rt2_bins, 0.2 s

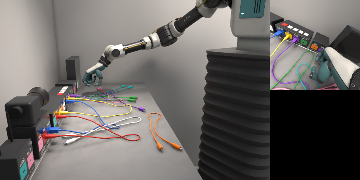R 409 -649 833, 15 21 -97, 82 -57 1, 12, tips 18 28 107, 18 66 108, 6 44 74, -10 40 66, -21 39 60. Base. Camera 911 413 1132, -58 -77 -26, -80 60 0

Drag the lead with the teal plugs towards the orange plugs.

0 129 128 121 128 130 150 223 128 128 128 128 128 128 128 128 128 128 128 128 128 128 128 128 128 128
